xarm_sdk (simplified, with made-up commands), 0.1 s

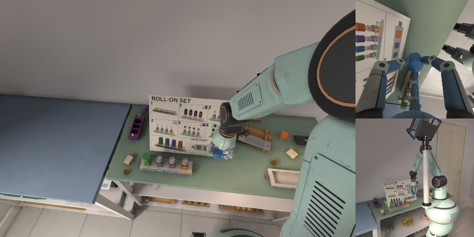R 370 76 944, -1 -1 -100, -98 22 1, 30, tips 0 -22 146, 21 12 147, -20 12 146. Base. Camera 44 218 1562, 62 7 -78, 11 -99 0
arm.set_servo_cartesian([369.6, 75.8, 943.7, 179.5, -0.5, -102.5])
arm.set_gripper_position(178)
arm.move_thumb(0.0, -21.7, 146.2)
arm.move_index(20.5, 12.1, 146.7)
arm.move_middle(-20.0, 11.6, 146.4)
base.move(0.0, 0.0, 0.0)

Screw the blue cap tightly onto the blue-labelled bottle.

arm.set_servo_cartesian([362.8, 128.3, 951.2, 179.3, -0.1, -93.9])
arm.set_gripper_position(90)
arm.move_thumb(0.0, -15.3, 143.6)
arm.move_index(11.1, 6.4, 142.8)
arm.move_middle(-11.7, 6.9, 142.6)
base.move(0.0, -0.1, 0.0)
